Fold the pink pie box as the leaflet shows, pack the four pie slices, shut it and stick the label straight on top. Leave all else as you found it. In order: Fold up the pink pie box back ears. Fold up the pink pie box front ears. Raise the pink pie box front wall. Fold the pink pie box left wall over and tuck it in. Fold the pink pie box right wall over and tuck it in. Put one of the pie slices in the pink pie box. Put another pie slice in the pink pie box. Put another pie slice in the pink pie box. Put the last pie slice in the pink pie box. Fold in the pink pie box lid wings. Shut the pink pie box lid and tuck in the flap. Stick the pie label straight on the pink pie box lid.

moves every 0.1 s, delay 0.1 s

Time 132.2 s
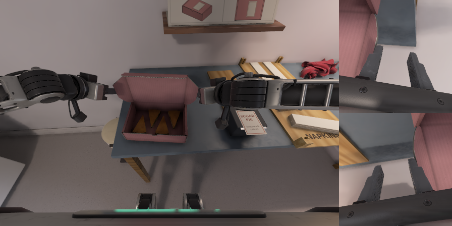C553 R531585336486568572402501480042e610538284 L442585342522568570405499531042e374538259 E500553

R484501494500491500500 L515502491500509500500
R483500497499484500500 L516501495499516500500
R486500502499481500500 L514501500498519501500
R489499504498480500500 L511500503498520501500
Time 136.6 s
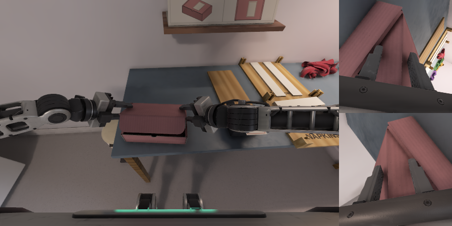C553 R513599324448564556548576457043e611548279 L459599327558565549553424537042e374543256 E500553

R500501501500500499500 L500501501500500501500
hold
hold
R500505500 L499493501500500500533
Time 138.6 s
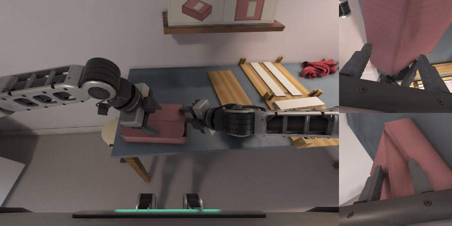C553 R513601324448563557549577459042e611550279 L492589308540590516509478597075e396548289 E500553

L510503500
hold
L500500501500500500500
hold
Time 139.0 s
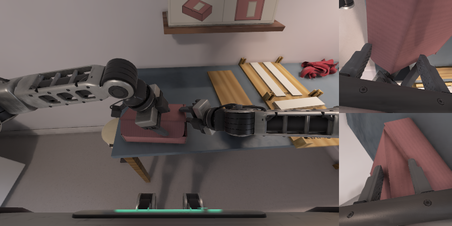C553 R513601324448563557549577459042e611550279 L497590308540591514505483598075e404550294 E500553

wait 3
L499501502
L499501503
hold
hold
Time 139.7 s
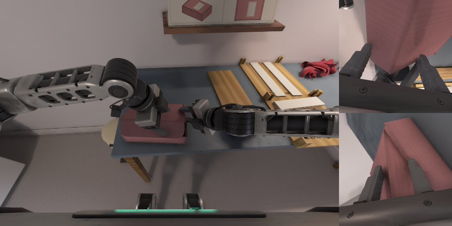C553 R513601324448563557549577459042e611550279 L497590309540591514505483598075e404550294 E500553

hold
L500506505
L501512509
L501512510
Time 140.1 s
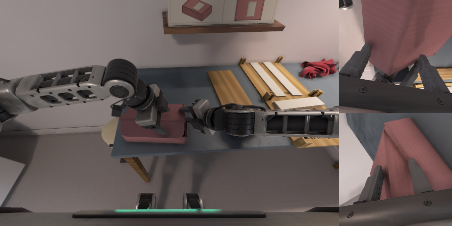C553 R513601324448563557549577459042e611550279 L497592310540591514505483598075e404550294 E500553

L501509509
L501508510
L501507510
L501507510
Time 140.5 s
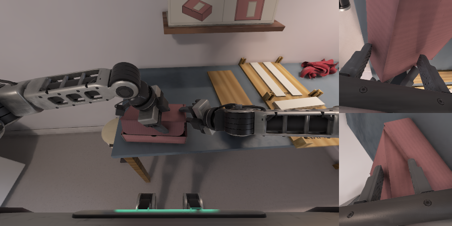C553 R513601324448564557549577459041e611550279 L497596313540591513505484598075e405552294 E500553

L501507509
L501509506
L500511503
L500512501
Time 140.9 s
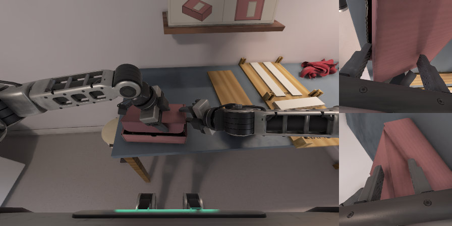C553 R513601324448564557549577459041e611550279 L497599315540591513505484599075e405553294 E500553

L500511499500499500500
L500505490498499500500
R501512500 L499500480494499500500
R502508501 L500499480493500500500
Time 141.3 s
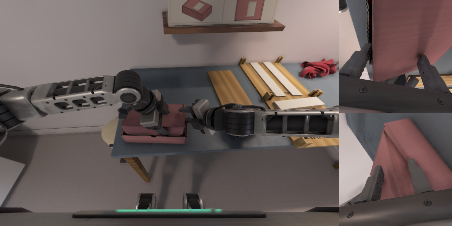C553 R513601324448564557549577459041e611550279 L497601313540591513504484599076e405555292 E500553

R504502501 L500501489494501500500
R512494501 L500504495494501500500
R520487501 L499507497494500501500
R520484501 L499510498495499501500
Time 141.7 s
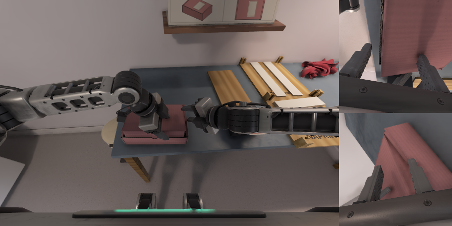C553 R516599324449565556549576457043e612548278 L497601308540591505505492600075e404555292 E500553

R517486502 L499513498496500501500
R510492502 L499514499497500500500
L500514500498500500500
L500510500
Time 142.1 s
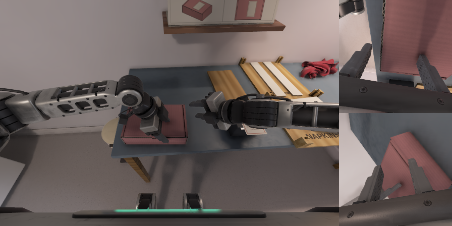C553 R522594324449565556549576457043e617542272 L497606308540592500505497600075e405557291 E500553

hold
hold
hold
R520503489504502505493 L498494500498500501500
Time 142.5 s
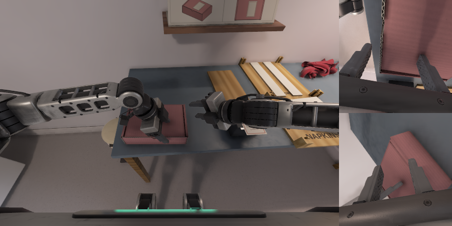C553 R522595324449565556549576457043e617542272 L497607308540592501505497600075e405558291 E500553

R538506479507504509500 L495485502498500502500
R540505477508504509500 L490483508499500504500
R530503482507503508500 L482490514500500506500
R526504486505503507500 L478495518500499507500
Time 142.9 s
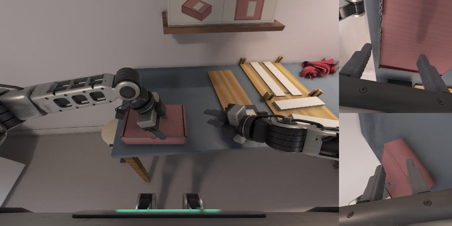C553 R535596317445553564538585463036e625541254 L493602310536593500505498600075e404555292 E500553

R526504486505503506500 L479496516500499507500
R524504487505503505500 L481497514500500506500
R521503488504502505500 L482498514500500506500
R520503489504502505500 L482499514500500506500e498490502
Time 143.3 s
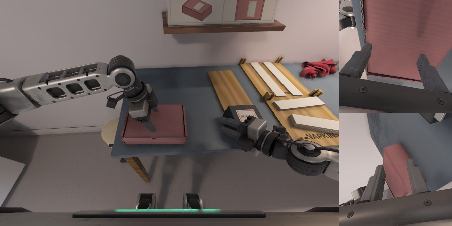C553 R546598310444544570529590467036e629536240 L485600317527596500504499600075e402551292 E500553

R521503488504502505500 L482499514500500506500
R525503486505503506500 L478498516500500507500
R530503483506504507500 L474497519500500508500
R533504481507504509500 L470496522500500510500
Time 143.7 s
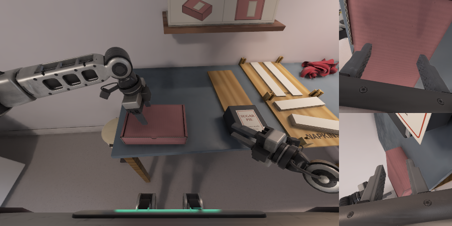C553 R557599305444535575521594472036e629530235 L476599324517599500505499600075e401547293 E500553

R539505478508504510500 L466496526500500512500
R543506477508504511500 L464496528500500512500
R537506489507503509500 L476497518
R527505505506502507500 L492499506500500503500
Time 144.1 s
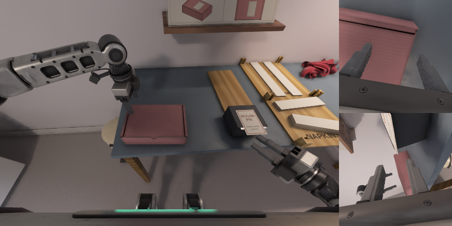C553 R574602295445518581505598482036e629526232 L461597334501600499505501600075e401543294 E500553

R515503509
R505501504501501501500
hold
hold
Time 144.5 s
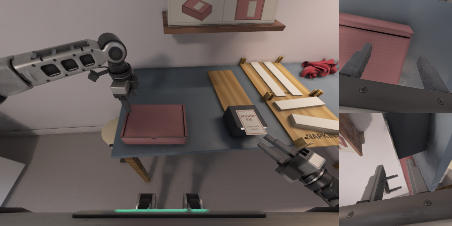C553 R580603298445512583501599486036e629529234 L461597335500600499505501600075e402542294 E500553

hold
hold
L500500499
L500500498
hold
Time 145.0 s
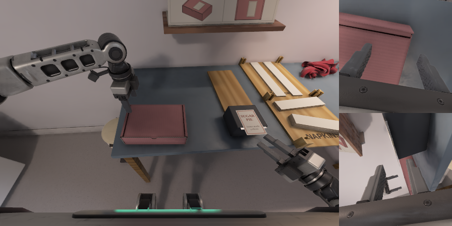C553 R579603298446512583501599486036e629529233 L461597335500600499505501600075e401542294 E500553

hold
hold
R500500509 L500501500500500500460
R499500518 L500500500501500500460
R498499522 L500500500500500500460
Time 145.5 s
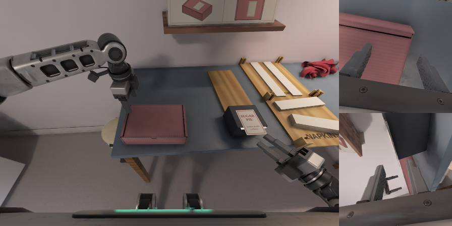C553 R579603299446512583501599486036e629529234 L461597334500600500505500600069e401542294 E500553

R499500519 L500500500500500500461
R500500512
hold
hold
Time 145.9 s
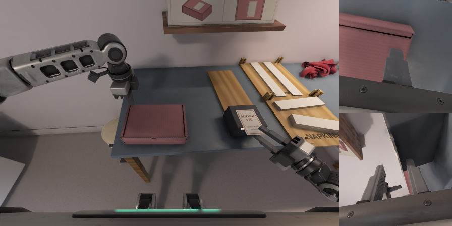C553 R579603307445512583501599486036e629532235 L461597334500600500505500600000e401542294 E500553

hold
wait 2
R500500500500500500465
hold
hold
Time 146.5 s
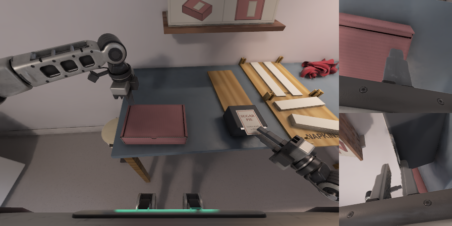C553 R579603307446512583501599486003e629532235 L461597334500600500505500600000e401542294 E500553

hold
hold
hold
R500489494
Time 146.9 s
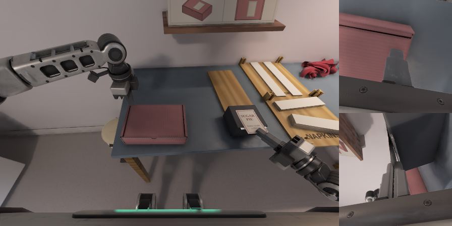C553 R579603307446512583501599486000e629532235 L461597334500600500505500600000e401542294 E500553

R500478486501500500500
R497477471502501500500
R489481465503501500500
R472490481504501500500
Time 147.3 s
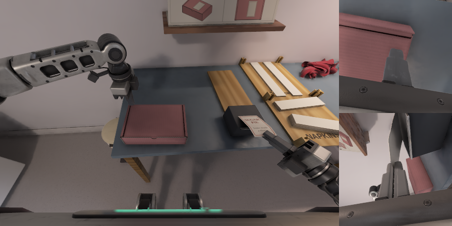C553 R578595298446511584500599488000e629524232 L461597334500600500505500600000e401542294 E500553

R456498502504501500500
R448502515503501501500
R447502518503501501500
R447502518504501500500
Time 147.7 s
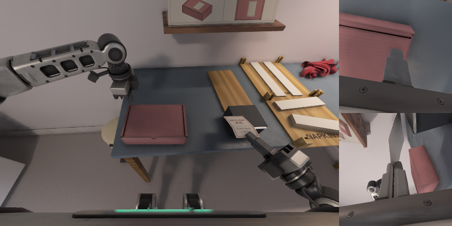C553 R559593299448506585500600493000e629531234 L461597334500600500505500600000e401542294 E500553

R448502517503501499500
R448502517503501500500e484548528
R447503516503501500500
R446503514
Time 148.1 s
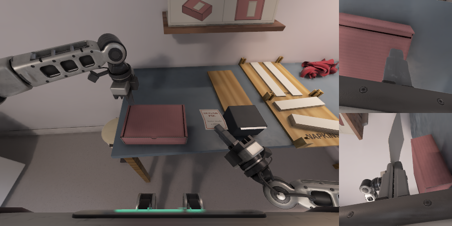C553 R536595307449501586499600498000e625552245 L461597334500600500505500600000e401542294 E500553

R446503510501500499500
R446502506501500499500
R446502504501500500500e459540522
R445502503e455537522
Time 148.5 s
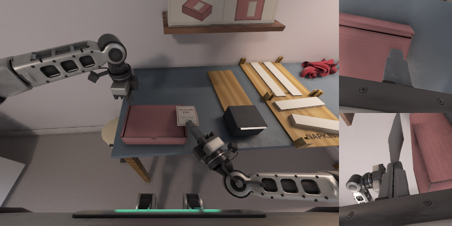C553 R512596311450500587500600500000e611573256 L461598334500600500505500600000e401542294 E500553

R445502502e453533518
R449505501498500500500e454528513
R456508501497500500500e459521509
R473514500495500500500
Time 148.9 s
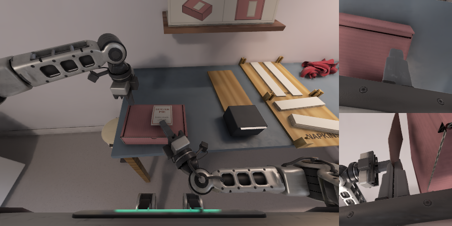C553 R490597312450501587499600499000e591587264 L461597334500600500505500600000e401542294 E500553

R490518499493500500500
R499513499
R500504499498499500500
hold
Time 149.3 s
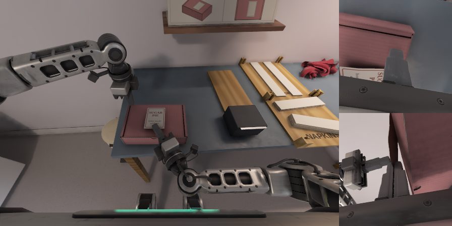C553 R485603312450506586499600492000e584591264 L461597334500600500505500600000e401542294 E500553

hold
L518504498500499500500
L536507497500498500500
L544509496500498500500e531505517
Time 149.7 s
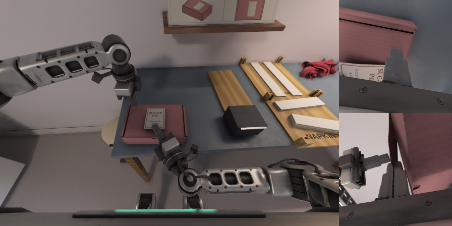C553 R485603311450507586500600492000e584591264 L466598334500600500504500600000e403543295 E500553

L541510495500497500500e531504515
L535511496
L527513497
L515515498500499500500
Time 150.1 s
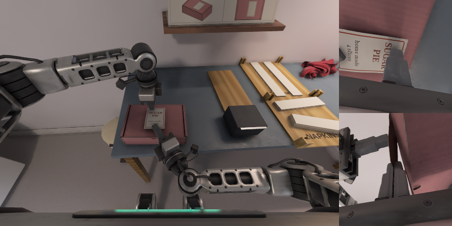C553 R485603311450507586500600492000e584591264 L483603332500600500501500600000e416545301 E500553

L505515500
L500509500
hold
L499505500
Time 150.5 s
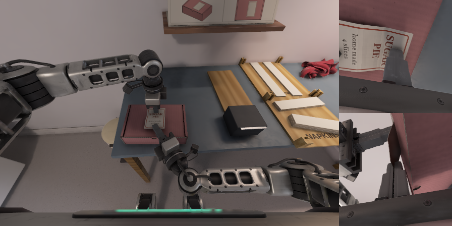C553 R485603312450507586500600492000e584590264 L485607332500600500500500600000e420548302 E500553

hold
R500500500500500500516
R500497500
R500495500
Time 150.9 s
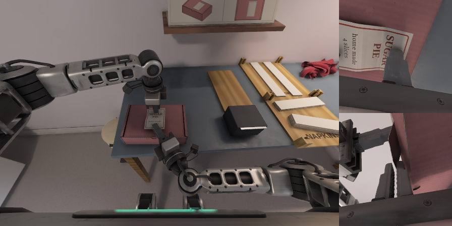C553 R485602312450507586500600492016e584590264 L485607332500600500500500600000e420548302 E500553

R500496500
R501496500500499500500
R506498494500493501500
R512499488500487501500
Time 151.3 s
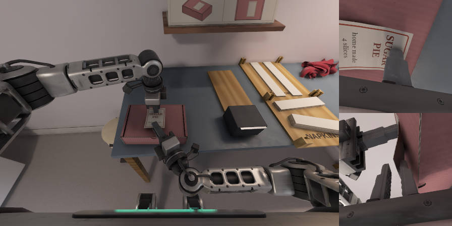C553 R485601311448507585500600492016e585590264 L485607332500600500500500600000e420548302 E500553

R517498485500484501500
R521497485500484501500 L499504500
R531492490500490501500e540468493 L499498497
R541488496500496501500e540465489 L499493492
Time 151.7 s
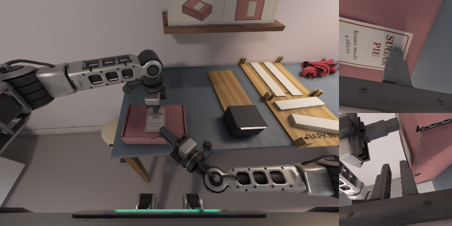C553 R494600305431506572500600492016e600581263 L485607332500600500500500600000e420548302 E500553

R545485499 L500492480
R545484500500500500500 L500498470
R545484501 L500507477
R542486500 L499514490
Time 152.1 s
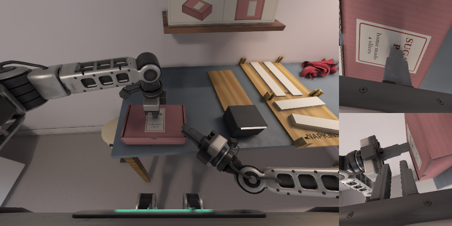C553 R513593304430506571500600491016e616565256 L485605323500600500500500600000e417548301 E500553

R526492500 L500510498
R509497501 L500505499
L500498498
R500501501500500500500 L500492494
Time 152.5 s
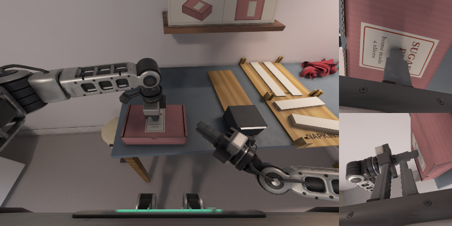C553 R522590304430506571500600491016e623553250 L485607322500600500500500600000e416549300 E500553

L500491482
L500497472
L499508478
L499515490
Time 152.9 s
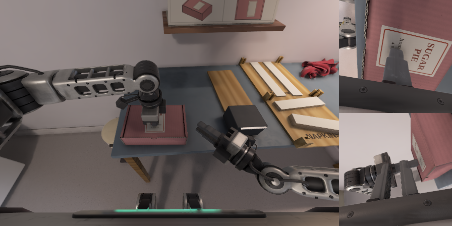C553 R522590304429506571500600491016e623553250 L485605313500600500500500600000e415549300 E500553

L500511498
hold
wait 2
L500495500e498495501
L500487500e499489503
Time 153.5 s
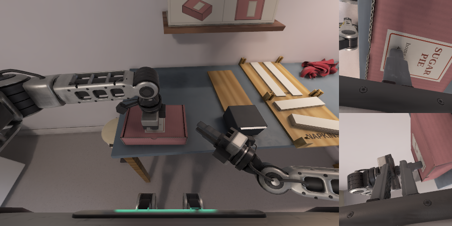C553 R522590304430506571500600491016e623553250 L485607312500600500500500600000e414551299 E500553

L501487500e499492502
L501494500
hold
hold
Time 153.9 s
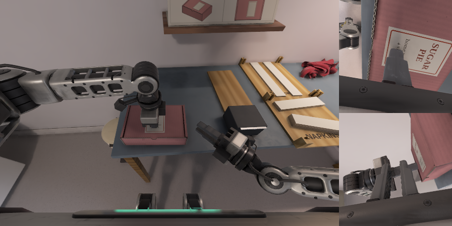C553 R522590304430506571500600491016e623554250 L485604312500600500500500600000e414548300 E500553

L500500500
hold
R500500500500500500540 L494491501500500499540
R500500500500500500540 L484474503500500500540
R499500500500500500540 L471468506500500500540
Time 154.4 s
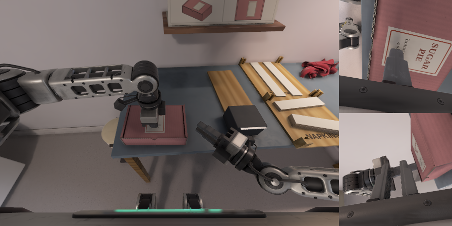C553 R522590304430506571500600491026e623554250 L484602312500600500500500600000e413548299 E500553

R500500500500500500535 L459476508500500500540
R500500500 L451485509500500500540
L448487509500500500520
L448486509
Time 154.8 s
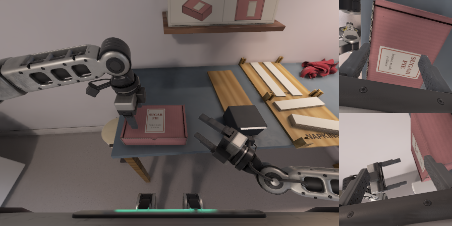C553 R522590304429506571500600491090e623554250 L468591315500600500500500600080e399541293 E500553

L449486510
L449487510
L449487509
L460490507
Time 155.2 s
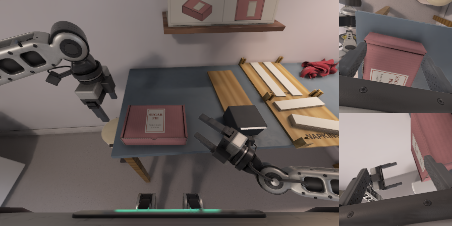C553 R522590304429506571500600491090e623554250 L445585319501600500500500600090e385537280 E500553

L481495504
hold
hold
hold
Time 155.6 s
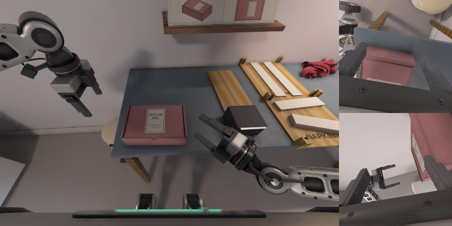C553 R522590304430506571500600491090e623554250 L435583321501600500500500600090e381535274 E500553

hold
hold
hold
hold
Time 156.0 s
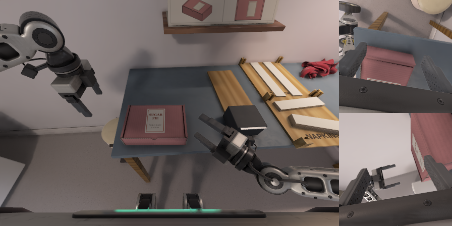C553 R522590304430506571500600491090e623554250 L435583321500600500500500600090e381535274 E500553

hold
hold
hold
hold
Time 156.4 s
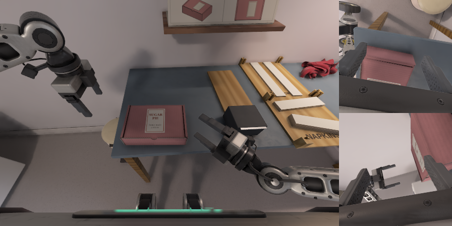C553 R522590304429506571500600491090e623554250 L435583321500600500500500600090e381535274 E500553

done
